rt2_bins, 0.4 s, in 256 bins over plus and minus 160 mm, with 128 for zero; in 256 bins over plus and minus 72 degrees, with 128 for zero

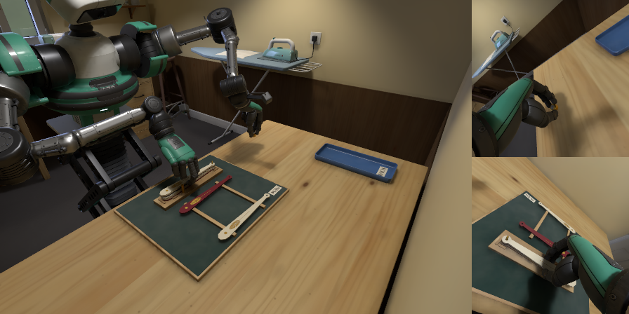R 469 3 49, 0 0 -100, 100 -2 0, 17, tips 15 28 124, 24 60 126, 6 62 125, -10 40 65, -21 39 59. L 491 305 87, 0 2 -100, 14 -99 -2, 11, tips 15 -33 124, 24 -58 126, 6 -59 126, -10 -41 61, -21 -40 56. Base. Camera 981 -398 508, -54 66 -52, 78 63 -1

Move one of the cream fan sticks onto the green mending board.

0 128 128 130 128 128 127 250 128 129 128 128 127 128 128 127 128 128 128 127 128 128 127 128 128 128 128 128 128 255 128 128 128 128 128 128 128 128 128 128 128 128 128 128 128 128 128 128
